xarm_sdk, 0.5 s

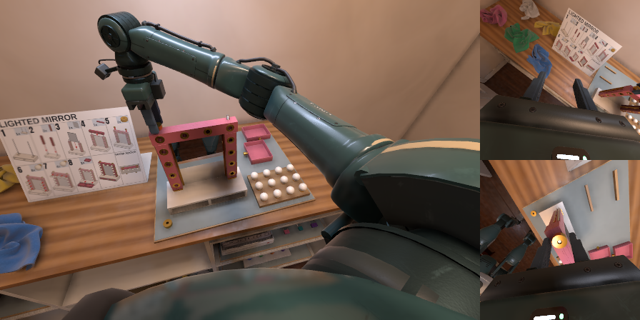R 583 -110 321, 0 0 -100, 86 -50 0, 36. L 460 272 492, 70 6 -71, 9 -100 0, 54. Base. Head -35 44. Camera 97 -47 606, 59 -41 -70, -57 -82 0
right.set_servo_cartesian([582.9, -109.5, 321.3, -179.9, 0.1, 59.7])
right.set_gripper_position(281)
left.set_servo_cartesian([460.4, 271.7, 491.5, 179.8, -44.7, 5.1])
left.set_gripper_position(418)
base.move(0.0, 0.0, 0.0)
head.move(-35.0, 44.1)

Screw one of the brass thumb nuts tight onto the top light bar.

right.set_servo_cartesian([582.9, -109.6, 321.2, -179.9, 0.2, 105.4])
right.set_gripper_position(286)
left.set_servo_cartesian([460.4, 271.7, 491.4, 179.8, -44.7, 5.1])
